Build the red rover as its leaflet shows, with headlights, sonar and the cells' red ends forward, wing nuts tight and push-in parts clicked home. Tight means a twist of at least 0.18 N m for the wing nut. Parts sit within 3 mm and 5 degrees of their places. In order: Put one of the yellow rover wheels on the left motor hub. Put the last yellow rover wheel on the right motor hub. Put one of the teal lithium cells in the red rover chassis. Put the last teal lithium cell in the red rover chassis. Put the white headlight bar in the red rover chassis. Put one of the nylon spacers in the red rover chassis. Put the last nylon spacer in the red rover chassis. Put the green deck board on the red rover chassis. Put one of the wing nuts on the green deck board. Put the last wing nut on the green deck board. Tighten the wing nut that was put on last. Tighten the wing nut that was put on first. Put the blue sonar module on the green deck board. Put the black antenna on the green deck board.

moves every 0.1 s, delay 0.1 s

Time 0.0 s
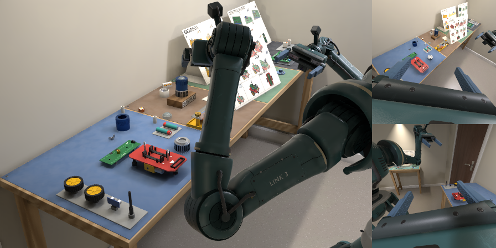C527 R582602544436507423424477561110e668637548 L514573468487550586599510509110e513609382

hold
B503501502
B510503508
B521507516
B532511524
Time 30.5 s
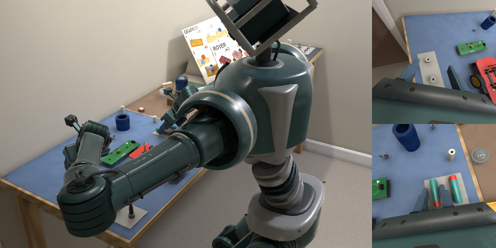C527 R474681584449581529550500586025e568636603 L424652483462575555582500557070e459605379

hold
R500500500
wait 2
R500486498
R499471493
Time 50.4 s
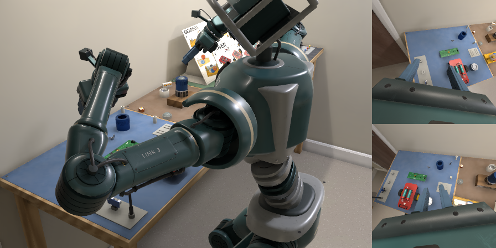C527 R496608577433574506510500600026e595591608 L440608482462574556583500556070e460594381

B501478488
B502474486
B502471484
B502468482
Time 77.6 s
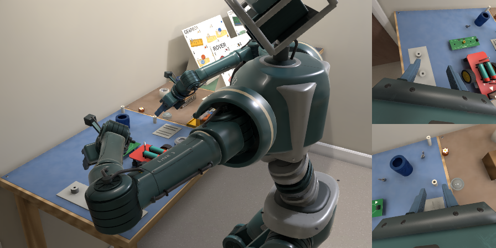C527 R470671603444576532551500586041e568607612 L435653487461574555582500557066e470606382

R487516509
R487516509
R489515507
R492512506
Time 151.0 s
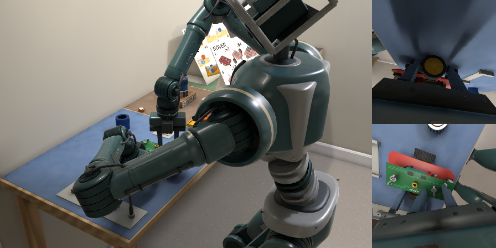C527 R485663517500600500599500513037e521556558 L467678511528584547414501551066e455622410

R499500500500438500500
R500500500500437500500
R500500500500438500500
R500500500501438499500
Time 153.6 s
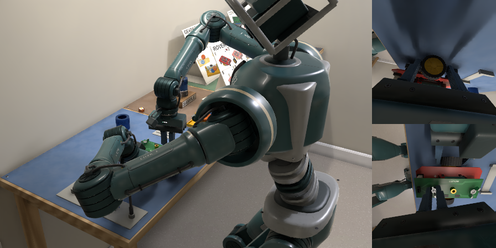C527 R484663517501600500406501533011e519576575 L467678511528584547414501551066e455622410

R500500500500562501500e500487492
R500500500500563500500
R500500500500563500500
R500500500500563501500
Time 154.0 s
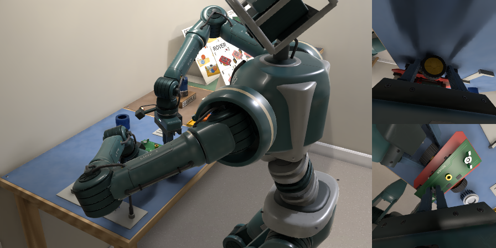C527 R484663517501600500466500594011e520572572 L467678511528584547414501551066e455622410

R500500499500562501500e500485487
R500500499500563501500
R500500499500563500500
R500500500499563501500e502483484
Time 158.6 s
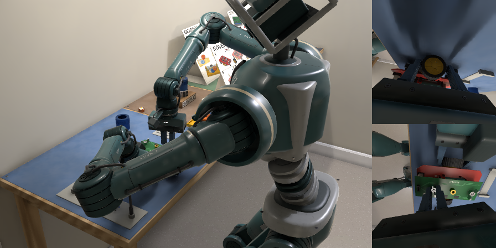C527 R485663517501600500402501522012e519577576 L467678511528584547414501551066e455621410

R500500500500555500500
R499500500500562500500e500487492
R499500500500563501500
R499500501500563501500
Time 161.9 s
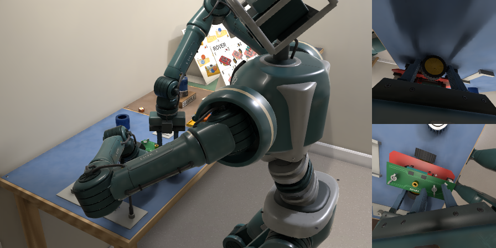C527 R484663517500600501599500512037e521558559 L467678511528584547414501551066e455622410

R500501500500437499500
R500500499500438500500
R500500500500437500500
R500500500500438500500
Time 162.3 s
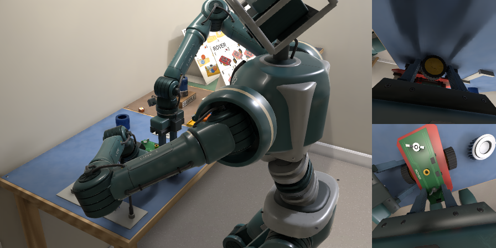C527 R484663517500600500552500585037e520565567 L467678511528584547414501551066e455622410

R500500500500437500500
R500500500501438500500
R500500500501438499500e499510506
R500500499500437499500
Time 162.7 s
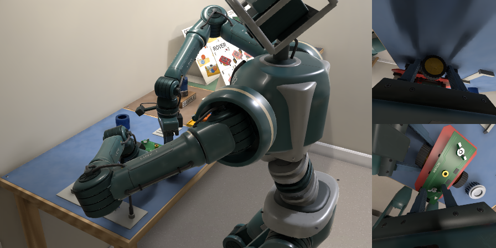C527 R485663517500600500466500594037e520571572 L467678511528584547414501551066e455622410

R500500500500437499500
R500500500500438500500
R500500500500451500500
R500500500500474500500
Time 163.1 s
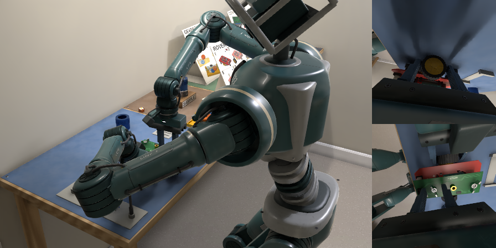C527 R484663517501600500406501533037e519576575 L467678511528584547414501551066e455622410

hold
hold
hold
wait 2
R500501500
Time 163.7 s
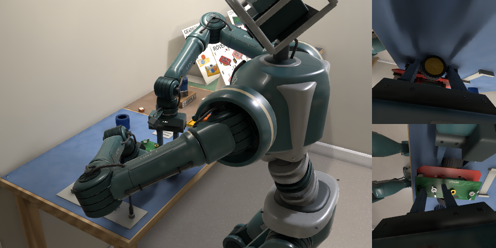C527 R484663517501600500402501521037e519577576 L467678511528584547414501551066e455622410

hold
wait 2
R500500500500500500463
hold
hold
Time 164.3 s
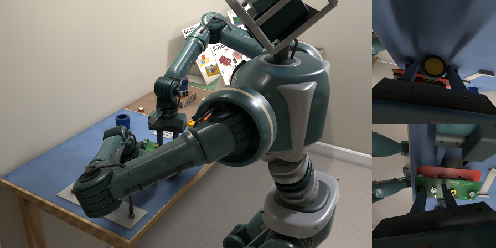C527 R484663517501600500402501521037e519578576 L467678511528584547414501551066e455622410

hold
hold
hold
hold
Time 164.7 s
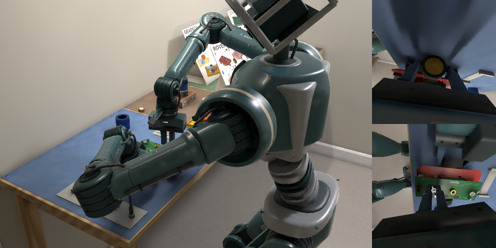C527 R484663517501600500402501521012e519578576 L467678511528584547414501551066e455622410

hold
R500500500500512500500e500495497
R500500500500533500500
R500500500500548500500
R500500500500553500500
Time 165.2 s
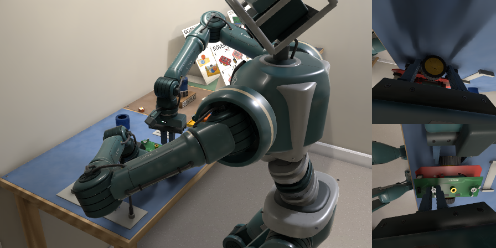C527 R484663517501600500409501541011e519576575 L467678511528584547414501551066e455622410

R501500500500555501500
R501500499500555501500e500487492
R501500499500555500500
R500500500500555500500
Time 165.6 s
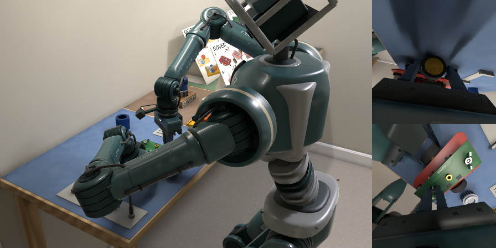C527 R484663517500600500463500593011e520572573 L467678511528584547414501551066e455622410

R500500500500555501500e501487490
R500500500500555501500
R500500500500555500500
R500500500500555500500
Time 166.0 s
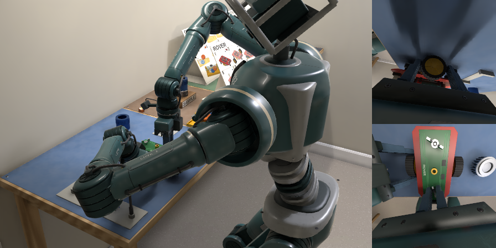C527 R485663517500600500540500592011e520567569 L467678511529584547414501551066e455622410

R500500501500547501500e501486487
R500500501500534501500
R500500500500523500500
R500500500500519500500
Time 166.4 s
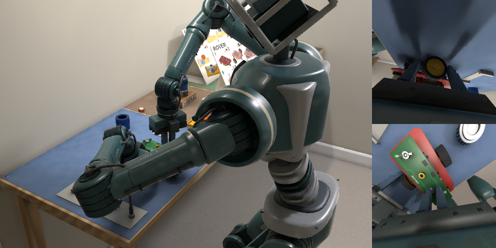C527 R485663517500600500587500549012e520562564 L467678511528584547414501551066e455622410

R500500500500519500500
R499500501500519500500
R500500500500494500500 L500500500
hold
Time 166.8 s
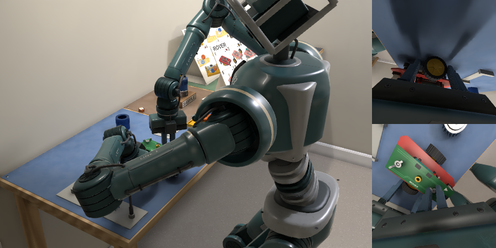C527 R485663517501600500597499526012e520560562 L467678511528584547414501551066e455622410

hold
hold
hold
R500500500500500500526 L500500500500500500504
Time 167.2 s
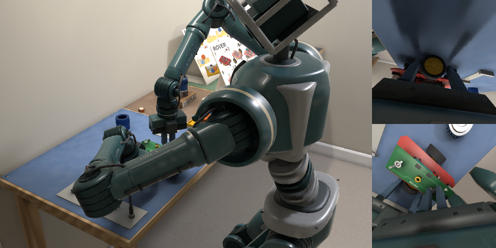C527 R485663517501600500593499536012e520561563 L467678511529584547414501551066e455622410

hold
hold
hold
hold
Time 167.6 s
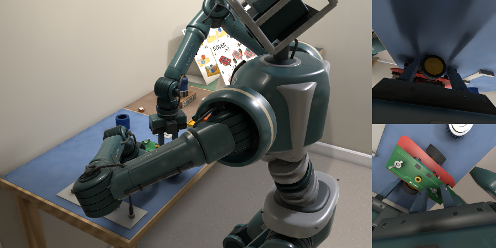C527 R485663517501600500593499536036e520561563 L467678511529584547414501551070e455622410

hold
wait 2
R499487500500496500500
R498475502500490500500
R493475505500477500500
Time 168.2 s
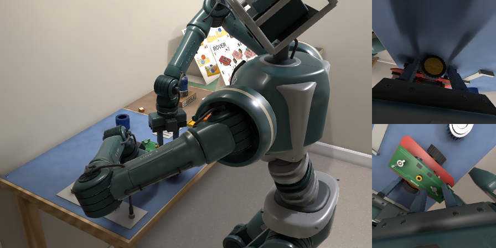C527 R484660517500600500592499540038e521561563 L467678511529584547414501551070e455622410

R488484508500464500500
R484492510500456500500
R483495511500455500500
R483497512500455500500
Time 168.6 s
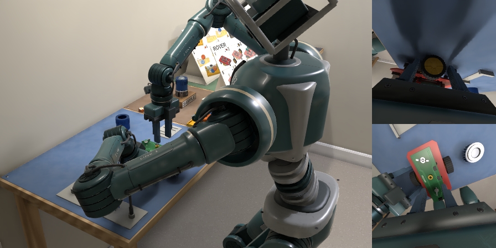C527 R479654520500600500560500580038e523562570 L467678511529584547414501551070e455622410

R482498512501455500500
R481500512501455500500
R481501512501455500500
R483503512500458500500
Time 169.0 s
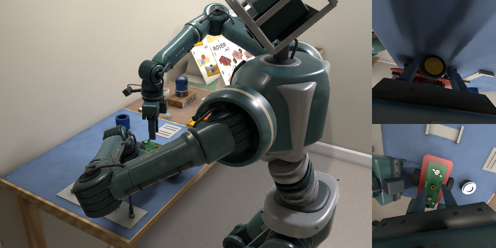C527 R471653525500600500501500600038e521570574 L467678511528584547414501551070e455622410

R485505510500462500500
R489508508500470500500
R492510505501479500500
R496507502500489500500
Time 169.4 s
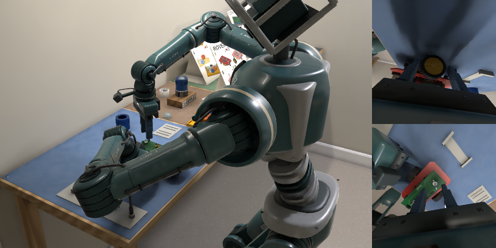C527 R466656529500600499453501588038e520577576 L467678511528584547414501551070e455622410

hold
hold
hold
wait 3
R499507500501500500497
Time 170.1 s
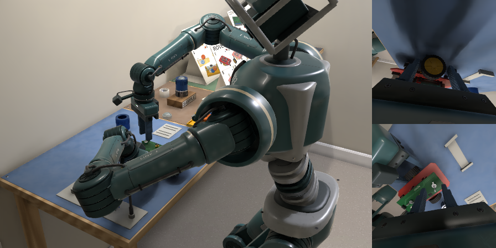C527 R465657529500600499447501585038e519579576 L467678511529584547414501551070e455622410

R499513499e496504496
R499515499e496504496
R500512500
R500508500
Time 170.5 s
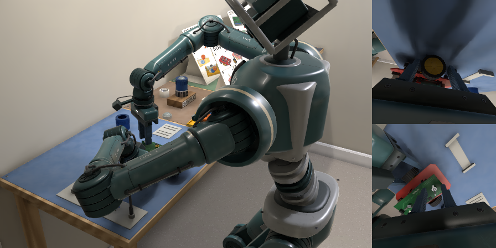C527 R465662529500600500447500585035e518580575 L467678511529584547414501551070e455622410

hold
hold
hold
R500499500500500500465
hold
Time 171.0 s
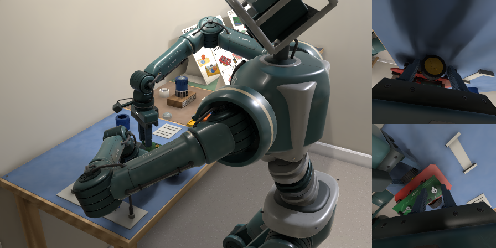C527 R465663529500600500447500585034e518581574 L467678511529584547414501551070e455622410

R500500500
hold
hold
hold
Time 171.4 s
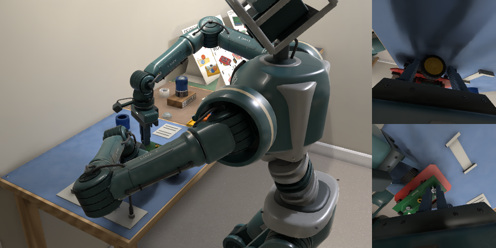C527 R465663529500600500447500585011e518581574 L467678511529584547414501551070e455622410

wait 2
R500501500500525500500
R500501500499549501500
R500501500499561501500
R500501499499561501500
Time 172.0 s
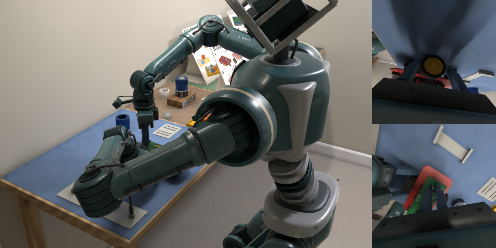C527 R465663529500600500489500599011e518579574 L467678511529584547414501551070e455622410

R500501499500563500500e499487490
R500501499499562500500
R500501499499562501500
R500501500499561501500
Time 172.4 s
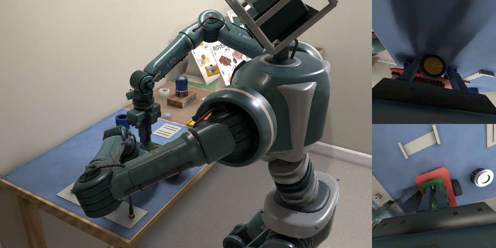C527 R465663529500600500570500571011e517575571 L467678511529584547414501551070e455622410

R500501500500562501500
R500501499500562501500e499486486
R500501499499562501500
R500501499499558501500
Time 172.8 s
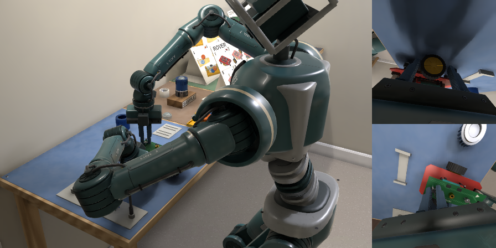C527 R465663529500600501600500491011e517570566 L467678511528584547414501551070e455622410

R500501500499538500500
R499501500500515500500
hold
hold
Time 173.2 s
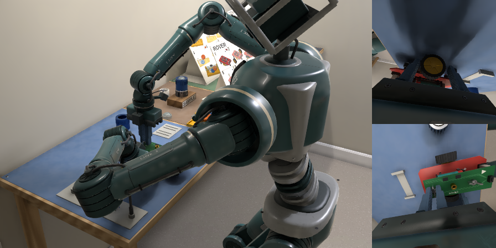C527 R465663528501600500586500448011e517566563 L467678511528584547414501551070e455622410

R499501500500499500526
hold
hold
hold
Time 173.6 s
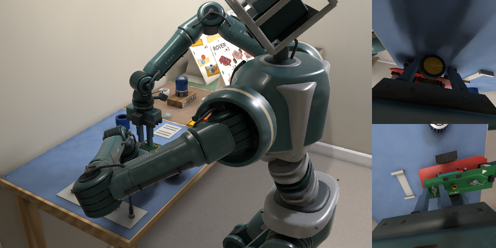C527 R465663528501600500586500449030e517567562 L467678511529584547414501551070e455622410

hold
hold
R500500501500496500500
R500500501500475500500
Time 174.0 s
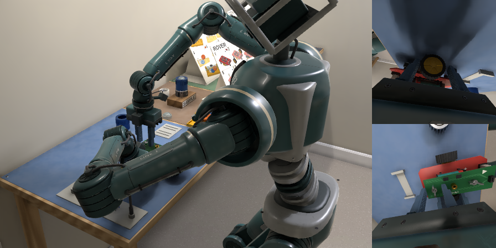C527 R465663528501600500586500449037e517567562 L467678511529584547414501551070e455622410

R500500500500453500500
R500500500500440500500
R500499500501437499500
R500499500501438499500
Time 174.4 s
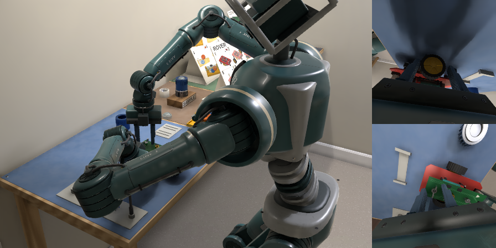C527 R465663529500600500599500513037e517570567 L467678511529584547414501551070e455622410

R500500500501438499500
R500500500500438500500
R500500500500437500500e501508507
R500500500500437499500
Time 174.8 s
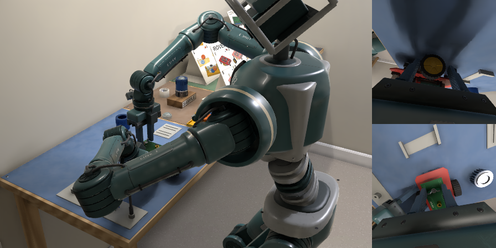C527 R465663529500600500552500586037e517576571 L467678511529584547414501551070e455622410

R500500499501438499500
R500501500501438500500
R500500500500437500500
R500500500500437499500
